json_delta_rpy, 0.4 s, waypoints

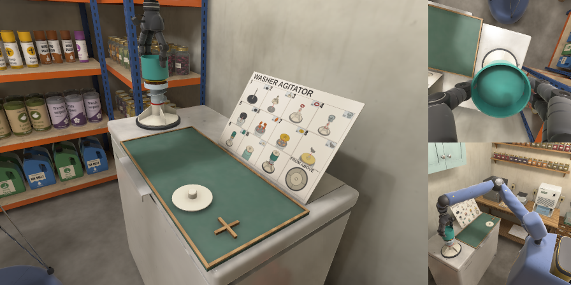R 801 115 274, -1 0 -100, -23 97 0, 98, tips 0 -60 177, 15 60 179, -15 61 178. Base. Camera 462 -924 453, 47 76 -46, 86 -51 4

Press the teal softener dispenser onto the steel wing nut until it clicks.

{"arm": {"position": {"x": 0.0, "y": -0.7, "z": -10.6}, "rotation": {"roll": 0.3, "pitch": -0.2, "yaw": 0.0}, "grip": 0.54, "thumb": {"thumb_x": 0.0, "thumb_y": 38.8, "thumb_z": -6.6}, "index": {"index_x": 0.0, "index_y": -30.6, "index_z": -2.9}, "middle": {"middle_x": 0.0, "middle_y": -33.6, "middle_z": -3.8}}}
